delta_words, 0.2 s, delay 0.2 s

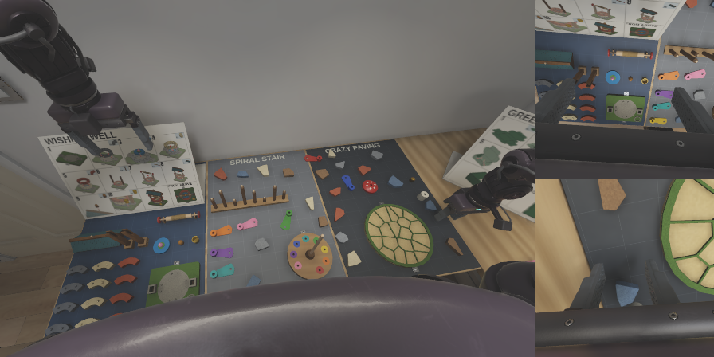R 600 647 281, 0 100 0, -100 0 -5, 45. L -338 356 328, 0 100 0, 99 0 14, 110. Base. Head -8 56. Camera 702, 0 83 56, 100 0 0

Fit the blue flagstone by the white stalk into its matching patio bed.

R left 1 up 2 away 19 cw 1 L near 1 tipaway 0 B500500500 E500500
